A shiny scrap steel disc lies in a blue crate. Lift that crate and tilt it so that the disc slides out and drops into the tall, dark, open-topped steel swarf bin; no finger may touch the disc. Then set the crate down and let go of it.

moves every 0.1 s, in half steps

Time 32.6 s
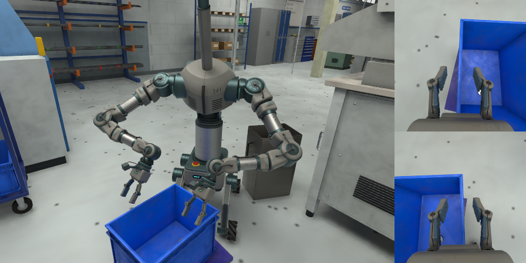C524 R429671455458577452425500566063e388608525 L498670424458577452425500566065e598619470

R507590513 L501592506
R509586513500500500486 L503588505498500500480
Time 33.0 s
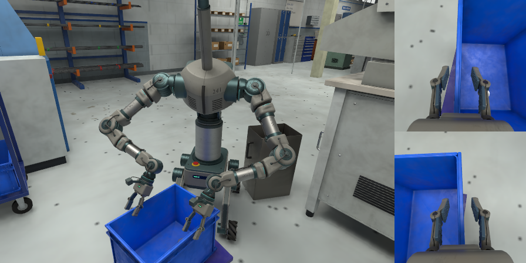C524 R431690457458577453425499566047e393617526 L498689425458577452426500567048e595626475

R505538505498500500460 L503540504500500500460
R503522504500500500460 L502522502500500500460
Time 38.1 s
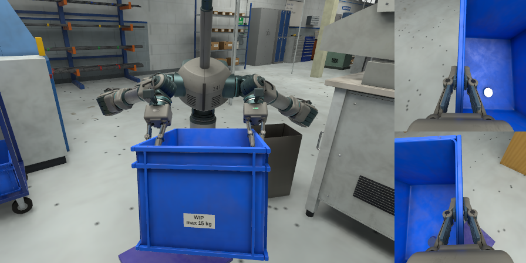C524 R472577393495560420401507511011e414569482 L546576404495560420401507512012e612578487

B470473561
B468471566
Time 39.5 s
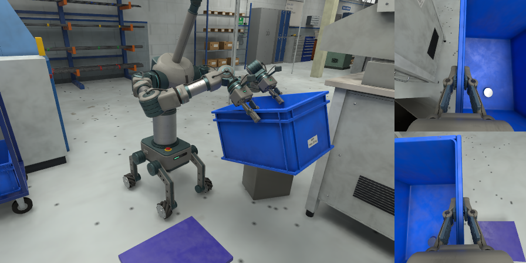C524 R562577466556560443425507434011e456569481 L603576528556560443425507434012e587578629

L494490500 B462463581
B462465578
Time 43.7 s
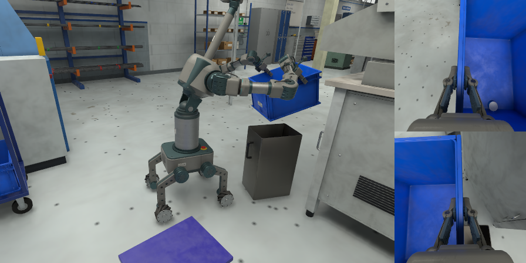C524 R678577644575560525526507404011e618569556 L640576708576561525526507404012e542578738

hold
R494490498501500498500 L494490498
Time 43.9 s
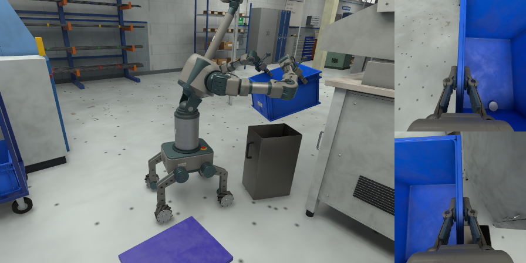C524 R678577644576560525526507404011e618569556 L640576708576560525526507404012e542578738

R491486496502500494500 L491486496501500496500
R488480493506500490500 L487480495506500490500
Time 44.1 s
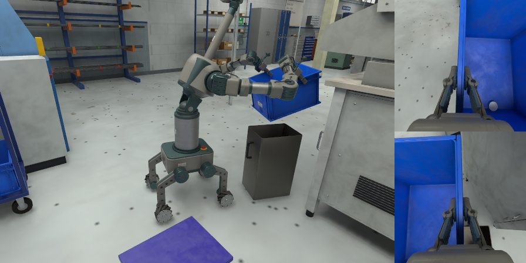C524 R677576643577558526527508404011e617569555 L639575708577558526526508404012e541578739

R482468491512500481500 L482466491512500481500
R478460489515500473500 L476458489516500476500
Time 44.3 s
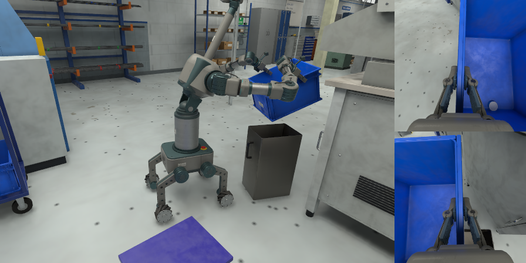C524 R676574643582550529527511404011e617571552 L638572707582550529527511404012e540578740

R475458488518500470500 L470456488517500472500
R473460487518500470500 L468458488518500470500
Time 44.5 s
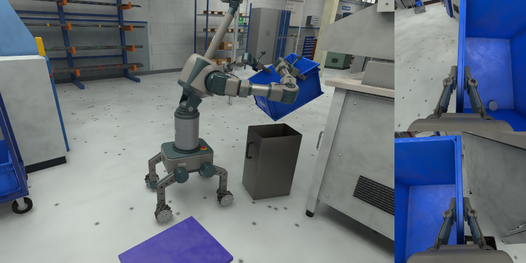C524 R673570642587538532529515405011e617572549 L635569706587539532528514405012e538579741

R473466487518500470500 L469464486519500469500
R474470485519500469500 L469470486519500469500
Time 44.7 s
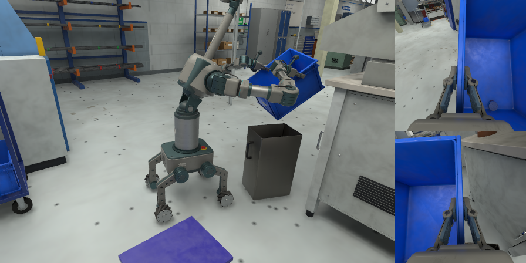C524 R670567641590525535531518407011e616575545 L632566704590525534531518406012e535580742

R474478484519500469500 L470476484519500469500
R478480481519500469500 L469480479519500467500
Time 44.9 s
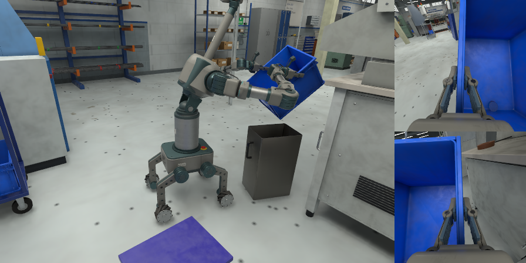C524 R668565639592512536534521408011e615578542 L629564703592512536533521408012e533582743

R479484477519498467500 L472484474519498467500
R482488474519498467500 L472488472521498467500
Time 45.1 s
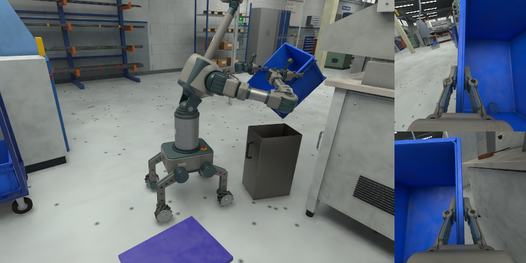C524 R666565637593499538537523410012e613582539 L626563700593499537537523410012e532585743

R484492470522500466500 L474492468522498466500
R486496469522500466500 L474496466522498466500
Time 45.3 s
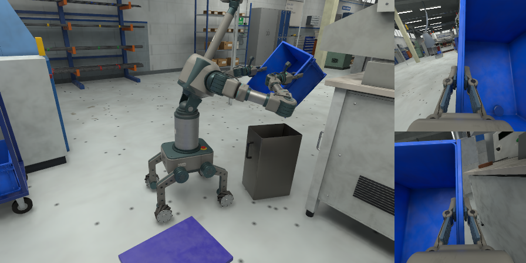C524 R664565634592485537540525412011e611587535 L623564697592486538540525412012e532589742

R487506467522498466500 L477502465524498466500
R488506465525498464500 L476508463524496466500
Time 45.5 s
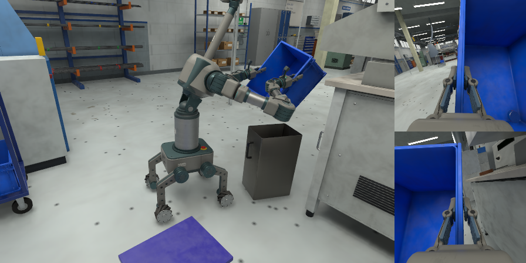C524 R662567631589472537544527414011e609591532 L621565693589472536543527414011e532593741

R487512463525498464500e474546479 L477518461524494466500
R489516463524498466500e475540482 L477522461523496468500
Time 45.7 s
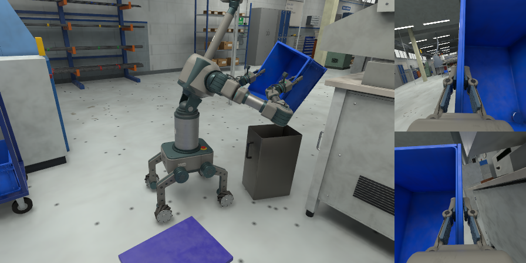C524 R661569627583457535549528418012e606596529 L619568688583457535549528417012e533598738

R489526463522498470500e477540489 L475528460522496470500
R487528463522498470500e481538495 L475532460522496470500
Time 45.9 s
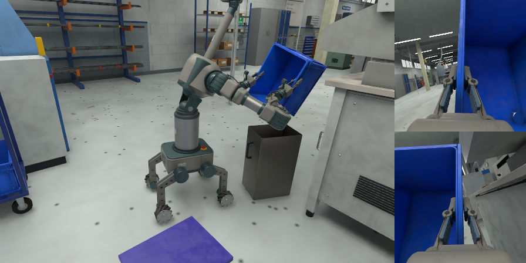C524 R660573624577445533554529421011e603601527 L617572684577445532553529420012e533602736

R487530463522500470500e484536502 L475534460522496470500
R488528465522500470500e487534510 L476532463522496472500
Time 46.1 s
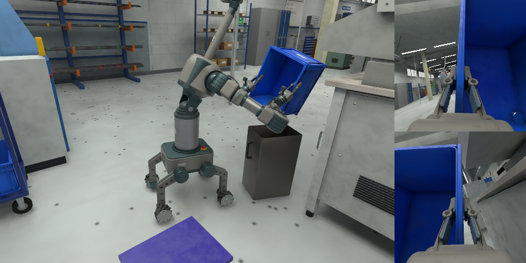C524 R658578620570434529558529424011e601604526 L614576680570434528558529424012e534606733

R485522466523500468500e493530519 L473526466522496470500
R483520467523500468500e496528526 L472522468522498470500
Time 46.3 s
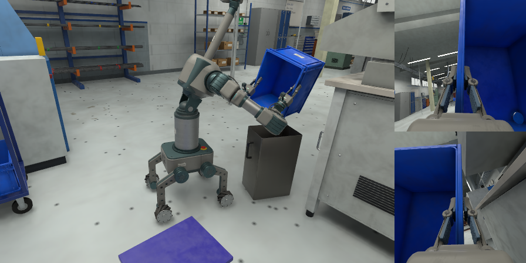C524 R657581617561425524563528427011e599607527 L612580676562425523562528427012e535609730

R481514471525502469500e498526532 L472514472524498471500
R479506472525502469500e502524539 L470506473525498469500
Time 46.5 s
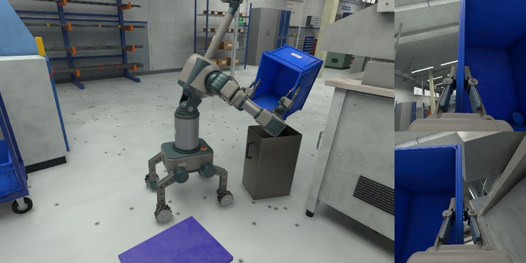C524 R654584614553417518566527430011e599610529 L609582673553417517565528430012e536611729

R477498476526502467500e505522543 L469502479523498468500
R478496481522504470500e506520545 L470498484522500470500
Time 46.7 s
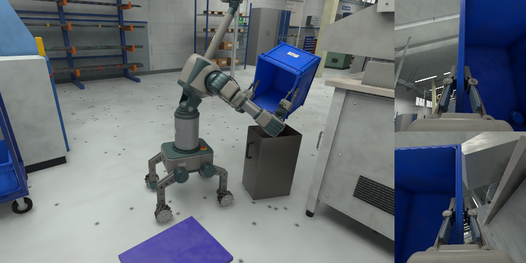C524 R653585612545412513569526433011e599612532 L607583671546412512568527432012e537611727

R480494486521504474500e507516543 L474496490519500473500
R483490489518504477500e507512542 L477492493517500479500
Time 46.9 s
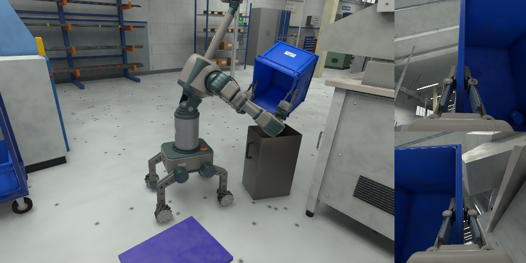C524 R650585611538408507571524434011e599614535 L605584669538408505571525434012e537611727

R488488491513504484500e506508534 L483492495511502483500
R492488493510504487500e504506527 L488490498509502488500
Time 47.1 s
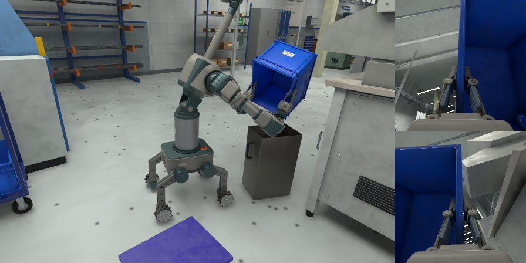C524 R649585610532405503573523436011e599614537 L603585668533406502572524435012e538610727

R496488494507504492500e506504524
Re505502519
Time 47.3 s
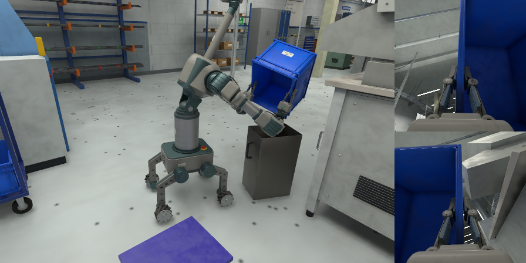C524 R648586610532405502573523436011e599615538 L603584668532405501572524435012e538610727

hold
hold
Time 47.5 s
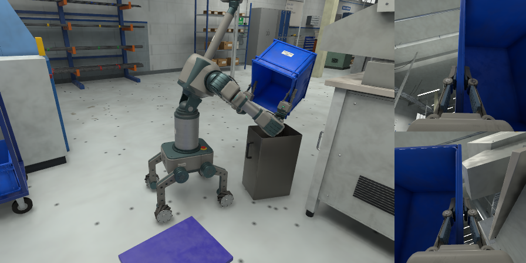C524 R648585610532405502573523436011e599615538 L603584668532405501572524435012e538610727

hold
hold
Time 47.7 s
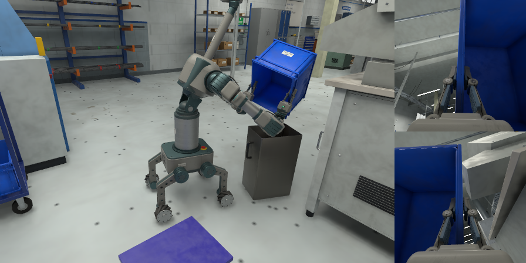C524 R648585610532405502573523436011e599615538 L603584668532405501572524435012e538610727

hold
hold
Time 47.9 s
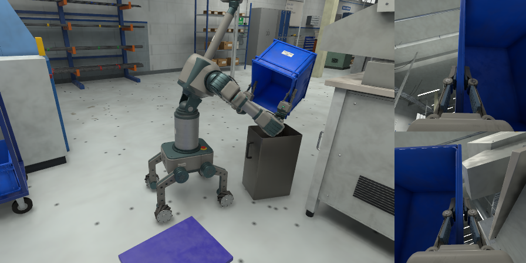C524 R648585610532405502573523436011e599615538 L603584668532405501572524435012e538610727

hold
hold
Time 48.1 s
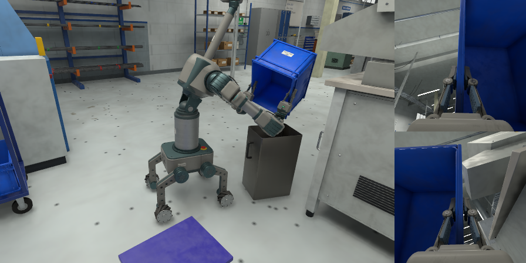C524 R648585610532405502573523436011e599615538 L603584668532405501572524435012e538610727

hold
hold
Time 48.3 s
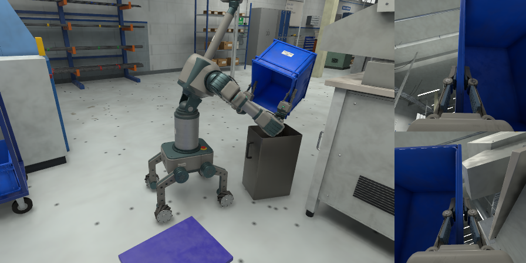C524 R648585610532405502573523436011e599615538 L603584668532405501572524435012e538610727

hold
hold
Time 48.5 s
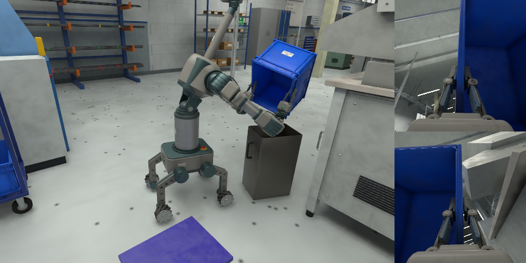C524 R648585610532405502573523436011e599615538 L603584668532405501572524435012e538610727

hold
hold
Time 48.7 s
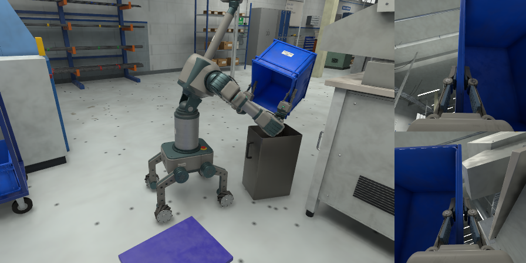C524 R648585610532405502573523436011e599615538 L603584668532405501572524435012e538610727

hold
R505488498500504500500 L500490504498502499500
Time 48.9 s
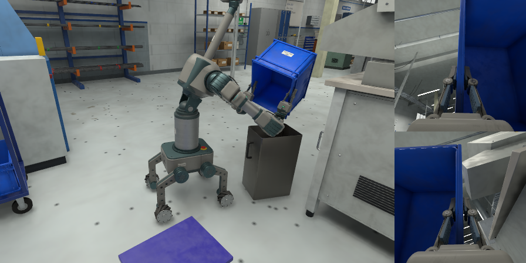C524 R649585610532405502573523436011e599615538 L603584668532405501572524435012e538610727

R510488502496504505500 L506490507493502506500
R519486505490504515500 L515486512487502516500
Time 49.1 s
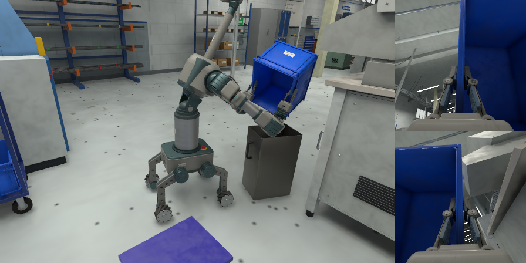C524 R649585611535407505572524435011e599614536 L604584669536407504571525434012e538610727

R526482510482504525500 L525482518480502524500
R530474518477506532500 L532474528475502531500e496494509
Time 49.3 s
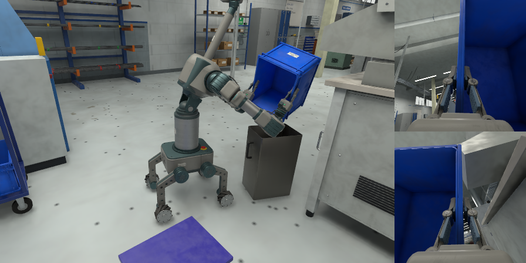C524 R653584613550415516567527431011e598612532 L608583671550415515567527431012e536612727

R530466527475506536500e508474479 L532466538474502535500e493484519
R527454536474506535500e515470489 L532452549473502537500e490474526
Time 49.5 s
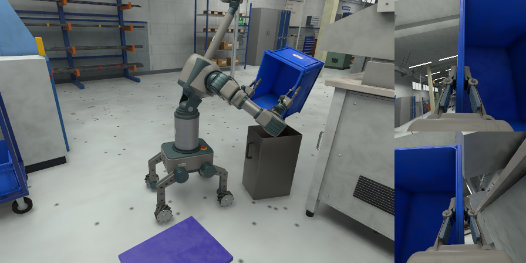C524 R657582616564427525561529426011e598609527 L612580675564427524561529426012e535610729

R523440541474506535500e520466499 L532440555473502537500e490464532
R521430545476506534500e526464515 L530430561474502535500e491454535
